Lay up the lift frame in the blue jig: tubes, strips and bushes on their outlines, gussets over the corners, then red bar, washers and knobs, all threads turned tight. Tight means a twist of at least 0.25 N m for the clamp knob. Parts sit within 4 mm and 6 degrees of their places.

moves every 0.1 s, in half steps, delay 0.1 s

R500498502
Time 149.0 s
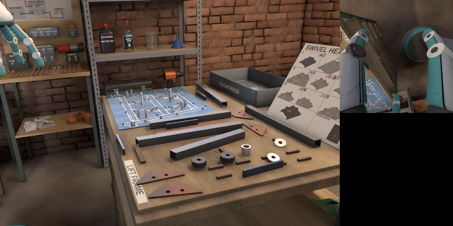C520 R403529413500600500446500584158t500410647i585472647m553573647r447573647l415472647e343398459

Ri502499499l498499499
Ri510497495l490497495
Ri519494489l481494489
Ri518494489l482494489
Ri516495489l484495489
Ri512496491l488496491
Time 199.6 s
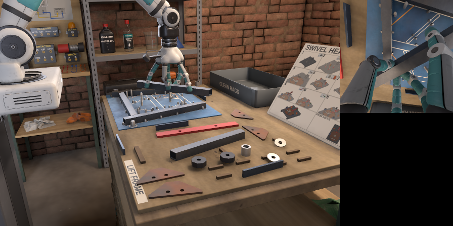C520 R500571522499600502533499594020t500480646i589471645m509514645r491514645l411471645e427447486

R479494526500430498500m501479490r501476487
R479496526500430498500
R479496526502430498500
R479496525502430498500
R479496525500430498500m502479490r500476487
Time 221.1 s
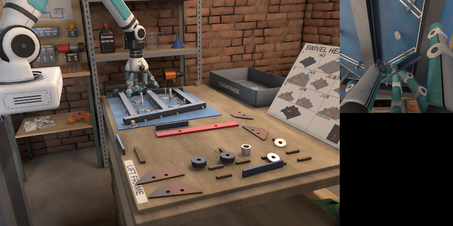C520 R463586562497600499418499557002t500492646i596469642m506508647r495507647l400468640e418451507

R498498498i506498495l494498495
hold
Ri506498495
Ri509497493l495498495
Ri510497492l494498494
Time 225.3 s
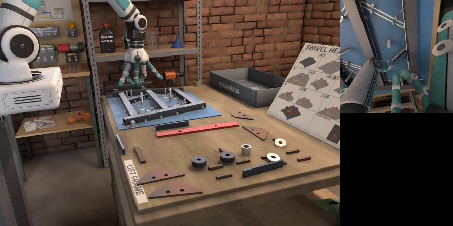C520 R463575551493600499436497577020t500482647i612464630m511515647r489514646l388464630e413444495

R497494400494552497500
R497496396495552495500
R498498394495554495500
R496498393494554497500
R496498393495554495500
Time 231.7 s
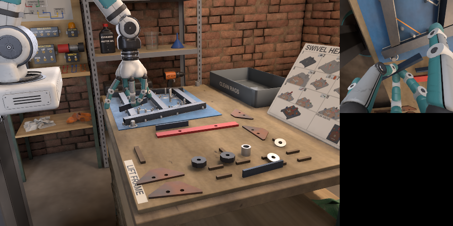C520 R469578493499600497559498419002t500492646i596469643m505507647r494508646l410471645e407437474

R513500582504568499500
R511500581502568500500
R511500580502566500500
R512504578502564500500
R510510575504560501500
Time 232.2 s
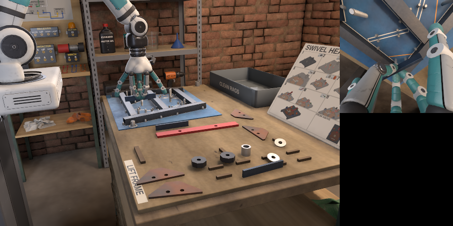C520 R472578516498600498499498400002t500492646i596469643m505507647r494508646l410471645e413440483

R509516571504558501500
R506524552502546500500i500500499m483476477r514479482l501500500
R503534527502524500500
R500530508502510500500i499500500
Ri496501502
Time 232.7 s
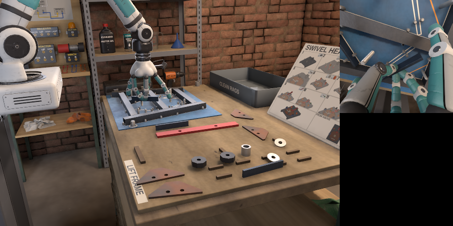C520 R474586529497600500465499406002t500492646i595469642m505507647r494507646l411471645e421446491

Ri495502503
R498496498500498498500
R498498498
hold
Ri509497494l486495491
Ri511496493l484495491
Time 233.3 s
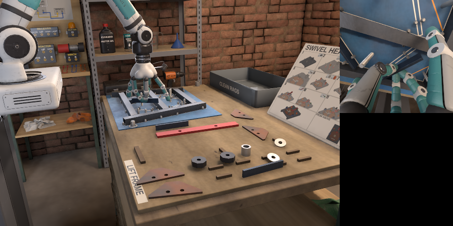C520 R474586529498600501466500406002t500492646i590471645m505507647r494507646l411471645e421446491

Ri511496492l484495490
Ri511496492l487496490
Ri511496491
Ri510497492l494498495
hold
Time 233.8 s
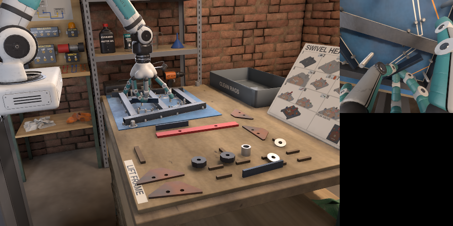C520 R474586529498600501466500406002t500492646i606465634m505507647r494507646l391465632e421446491

hold
hold
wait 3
R499496496
hold
hold
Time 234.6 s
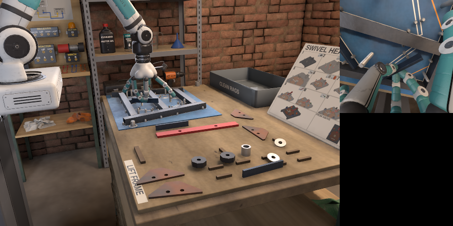C520 R474586529498600501466500406002t500492646i612464629m505507647r494507646l388464629e421445491

hold
R499508496
R497518495502498500500
R499516496502496502500
R501508496501494504500
R498504498501494504500
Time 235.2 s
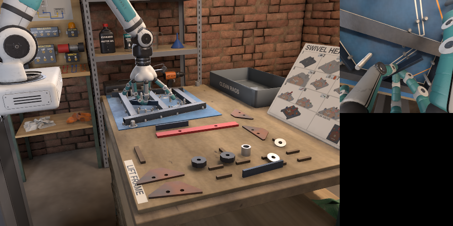C520 R474589528496600501468500405002t500492646i612464629m505507647r494507646l388464629e423447492

R498504498502494502500
R500506498502494502500
R500510498502494502500
R500514498
R498516498
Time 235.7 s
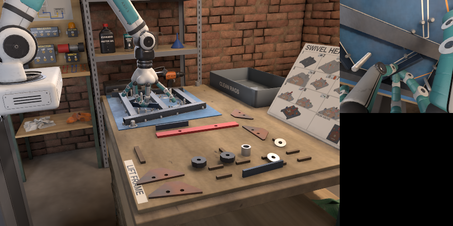C520 R474592528493600502473500404002t500492646i612464629m505507647r494507646l388464629e426449494

R498510498
hold
hold
hold
Rt500515490m491487490r508489492
Rt500501500m501500500r499500500
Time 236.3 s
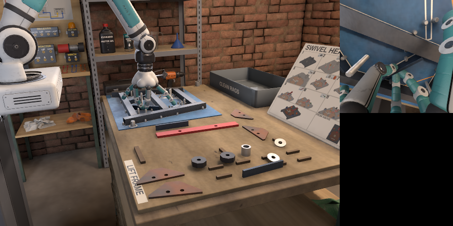C520 R474594528493600502473500404002t500492646i612464629m505507647r494507646l388464629e427450494

Rt500499500
R498494498m501500500r499500500
R498480498t500500499m501500499r499500499
R498460498t500500499
R498444498t500496499m502504499r497504499
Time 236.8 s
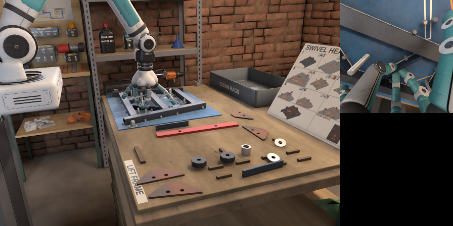C520 R474593528493600502473500404007t500489647i612464629m507509648r492509647l388464629e426449493

R498438498t500492500m504507499r497506500
R500444498i501500500m503506499l499500500
R500458498m502503500
R500476498
hold
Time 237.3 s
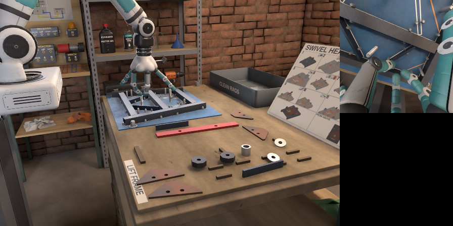C520 R474578528494600502473500404020t500482646i613463629m510515646r489514646l386463628e418443488

hold
hold
R508490479500494498500
R518482459500488498500
R530482441501482496500
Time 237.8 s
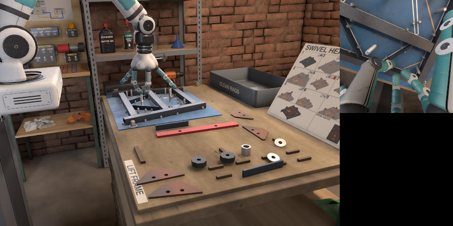C520 R476576524494600502478500403020t500482646i613464629m511515647r489515646l387463629e416442486

R539488426501476494500
R544492417501472492500
R547496413500472492500
R547498411500472492500
R545502411500472492500
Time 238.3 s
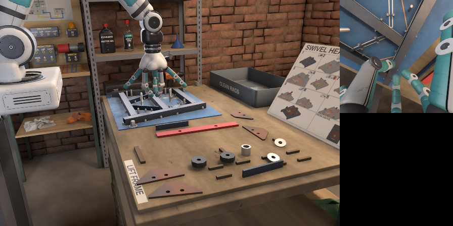C520 R489574502500600502503502400020t500482646i613464629m511515647r489515646l387464629e418441478

R545510413498472491500
R542518418498472491500
R536532429497476493500
R529544442499482496500
R519546465499488496500
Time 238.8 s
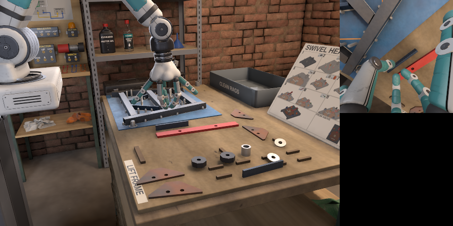C520 R499580483505600502525501403020t500482646i613464629m511515647r489515646l387464629e424444473

R507540483
R499524494
R498506498
hold
hold
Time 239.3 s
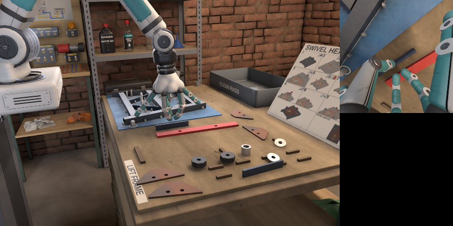C520 R501588480507600502529500404020t500482646i613464629m511515647r489515646l387464629e431447472

hold
hold
R498516498500498500500
R498532498
R498534498
R498526498
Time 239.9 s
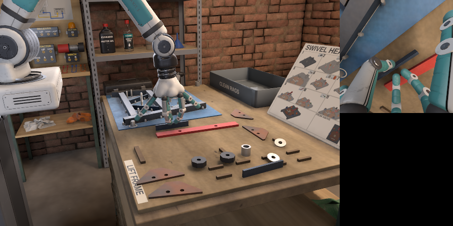C520 R501592479506600502529500404020t500482646i613464629m511515647r489515646l387464629e434449472

R498514498
hold
R498498500
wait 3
Rt500503500m498497500r502497500
Rt500505500m497496500r503496500
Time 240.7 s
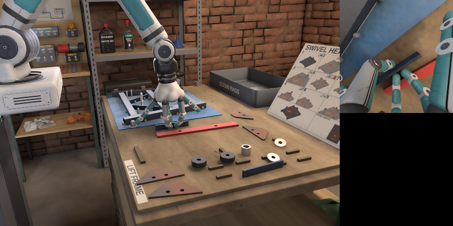C520 R501595479507600502529500404020t500482646i613464629m510514647r489514647l387464629e436451472

Rm497496500
Rt500505500m497496500r503496500
Rt500505500m497496500r503496500
Rt500505500m497495500r503496500
Rt500505500m496495500r504495500
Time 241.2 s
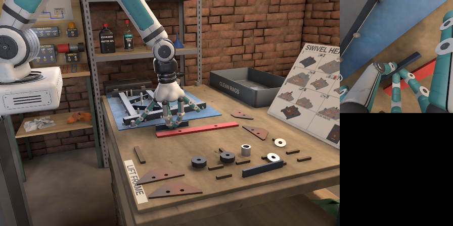C520 R501595479507600502529500404007t500489647i613464629m507509648r493509647l387464629e436451472

Rt500501499m498498499r502498499
Rt500512492i497501502m493490492r507491493l502500501
Rt500523483i494502505m487482484r513483485l504501504
Rt500529477i494502505m483478479r517478479l506502505
Ri494502505l506502505
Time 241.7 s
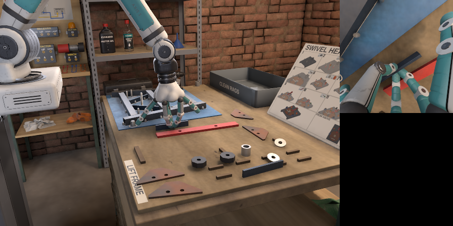C520 R501595479506600502529500404002t500491646i609465632m506507647r494507647l390464631e436451472

R498492498i494502505l506502505
R498480498i494502505l506502505
R499464504i494502504l506502504
R500446512500496500500i493502504l506502504
R501440527500490500500i493502504l506502504
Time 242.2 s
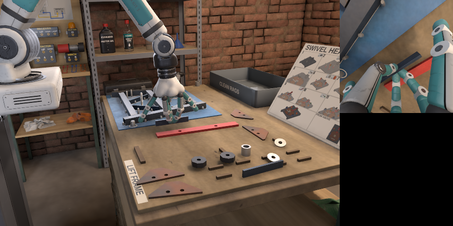C520 R501590480507600502530500405002t500492646i600468639m505507647r494507646l399467639e434449472

R501446547500484502500i493502504l507502504
R504460566500478502500i493502504
R505472578498474502500
R504480586498472502500i496501502l504501502
R503488590500470502500
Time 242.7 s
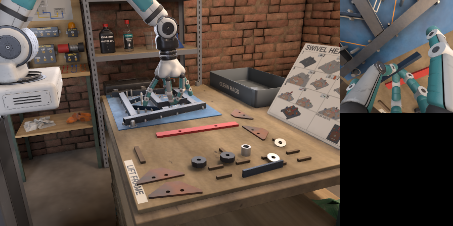C520 R503578500505600501550499413002t500492646i591471645m505507647r494507646l407470643e427446479

R505494593502470502500l504501502
R505498593500470502500
R505500591500470502500
R504504588502470502500
R505512582502472500500
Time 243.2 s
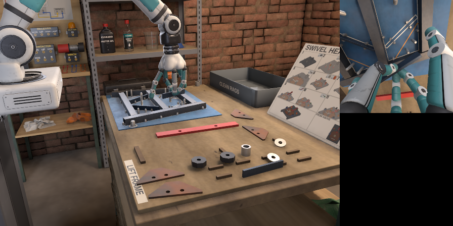C520 R504578523502600501571499430002t500492646i590471645m505507647r494507646l410471645e430450488

R506520576500476500500
R504526556500482500500
R501532529502490500500
R499526506502496500500
hold
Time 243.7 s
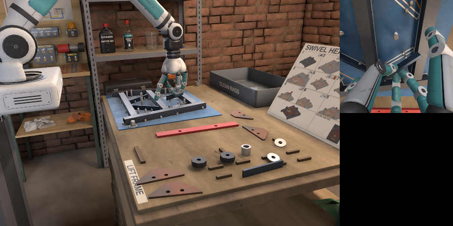C520 R505585539501600501582500443002t500492646i590471645m505507647r494507646l410471645e436457497

R498498498
hold
R498498498
Ri511497493l490497493
Ri512496492l488496492
Ri513496492l487496492
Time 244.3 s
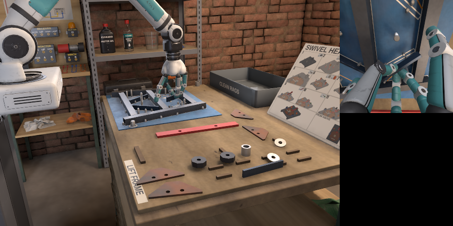C520 R505586539501600502582500443002t500492646i596469641m505507647r494507646l404469641e437458498

Ri513496491l486496490
Ri512496491l488496491
hold
hold
hold
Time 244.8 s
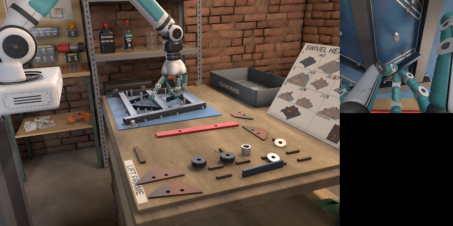C520 R505586539501600502582500443002t500492646i612464630m505507647r494507646l389463630e437458498

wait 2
R498498498499500496500
R498498500496500491500
R496498499494500491500
R496498497492498490500
R496498497492498488500
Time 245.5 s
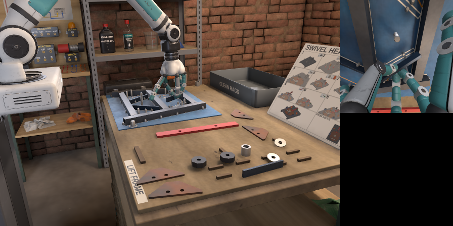C520 R505586539506600499582494443002t500492646i612464630m505507647r494507646l388463630e435457498

R496500499494500489500
R498506498495500493500
R498512498499500496500
R498512498501504496500
R496508497503506496500
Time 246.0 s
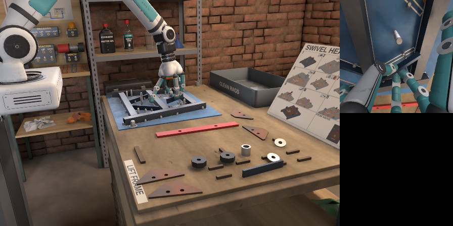C520 R505589539514599494581484444002t500492646i612464630m505507647r494507646l388463630e434457500

R498504498503506496500
R498502498502506498500
R498506498504506499500
R499510496
R499514496502502498500
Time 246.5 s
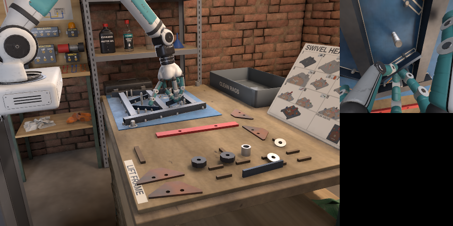C520 R505591538516599495578484439002t500492646i612464630m505507647r494507646l388463630e434457501

R498516498
R498510498
hold
hold
R498498498t500521485m487483486r513483486
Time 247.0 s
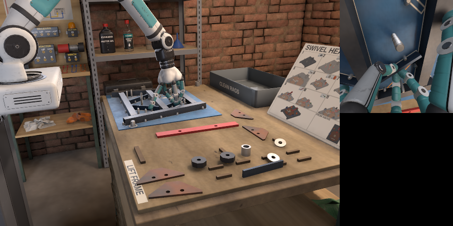C520 R504594538517599496577484438002t500492646i612464630m505507647r494507646l388463630e435458501

Rt500508496m496494496r504494496
Rt500499500m501500500r499500500
R498494498m502500500r498500500
R498480498t500500499m502500499r499500499
R498460498t500500499m501500499r499500499
R498444498t500498499m501502499r499502499
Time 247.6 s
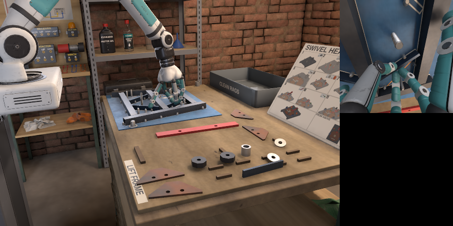C520 R504591538517599496577484438006t500489646i612464630m508508647r492509647l388463630e435458501

R498438498t500493500m504506500r496506500
R500446498
R500458498t500495501m502505501r498505501l499500499
R498476498i501500499
Rm500501500
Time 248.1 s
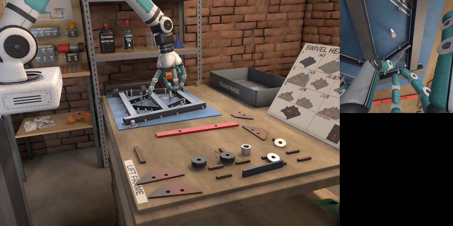C520 R504578538517599496577484438020t500483646i612464630m511514647r489514647l388463629e428451496

hold
hold
R506490479500502500500
R516484458500504502500
R524484437500508502500
R531488424502508502500
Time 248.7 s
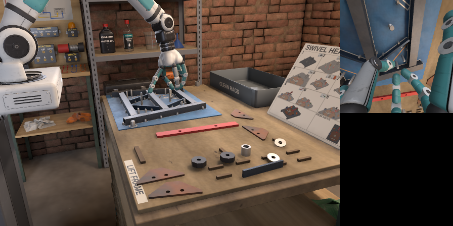C520 R507576533516599495576485437020t500482647i613464629m511514647r489515647l388463629e429450493

R532492417502508502500
R533494413499510504500
R535494411499510504500
R536496409500510502500
R536496407500510502500
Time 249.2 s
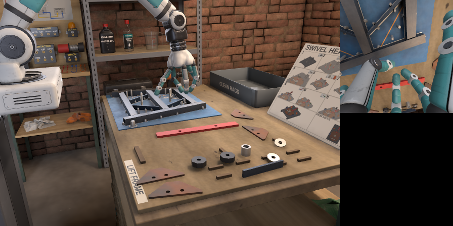C520 R517574509512599495570488430020t500482647i613464629m511515647r489515647l388463629e433450484

R538496406499512504500
R539498404499512504500
R539500404500510502500
R539498404500510502500
R537498403499510504500
